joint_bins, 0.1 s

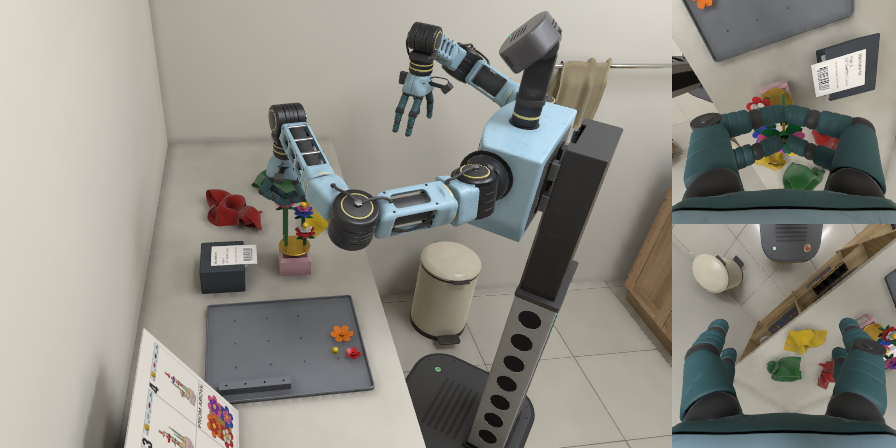R joints 99 24 -63 110 109 -115 2, 345 -51 1189, 0 0 -100, 0 100 0, 112, tips 19 -66 131, 19 66 131, -19 66 131, -19 -66 131. L joints 84 61 -69 96 -94 109 57, 484 337 1074, -2 6 -100, 91 41 1, 0, tips 19 6 108, 19 -6 107, -19 -8 108, -19 9 109. Torso joints 732. Base. Camera -180 1256 1855, 40 -70 -59, -85 -53 6

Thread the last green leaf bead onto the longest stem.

128 128 128 128 128 128 128 255 128 128 128 128 128 128 128 128 128 128 128 128 127 128 128 128 127 127 128 0 128 128 128 128 128 128 128 128 128 128 128 128 128 128 128 128
